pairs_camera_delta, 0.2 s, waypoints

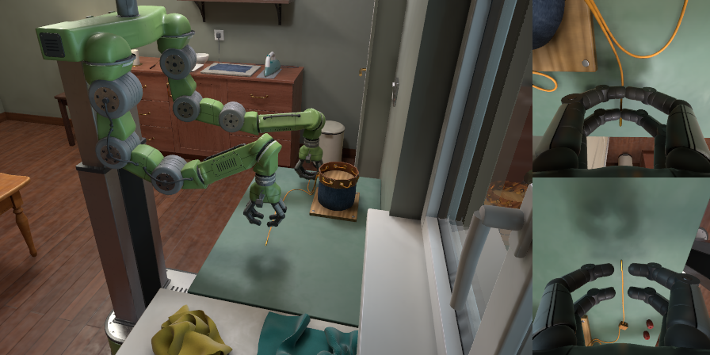R -3 142 1254, 0 87 49, -98 -9 17, 17, tips 19 -16 130, 18 17 130, -18 16 130, -18 -16 130. L 178 2 1645, 0 87 49, -96 -13 23, 0, tips 18 10 129, 18 -1 130, -18 -7 132, -18 7 132. Base. Camera 1638, 0 -87 -49

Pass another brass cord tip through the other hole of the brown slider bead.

R: position x=+0 y=-1 z=+4 rotation rx=+0.5 ry=+0.6 rz=-0.1 grip=-1 thumb thumb_x=+0 thumb_y=+1 thumb_z=+0 index index_x=+0 index_y=+1 index_z=+0 middle middle_x=+0 middle_y=+0 middle_z=+0 ring ring_x=+0 ring_y=+1 ring_z=+0 | L: position x=-1 y=-9 z=+2 rotation rx=+0.5 ry=-1.3 rz=-0.7 thumb thumb_x=+0 thumb_y=-10 thumb_z=-6 index index_x=+0 index_y=+15 index_z=-10 middle middle_x=+0 middle_y=+20 middle_z=-14 ring ring_x=+0 ring_y=-20 ring_z=-14 | base forward=+0 left=+0 turn_left=+0.0
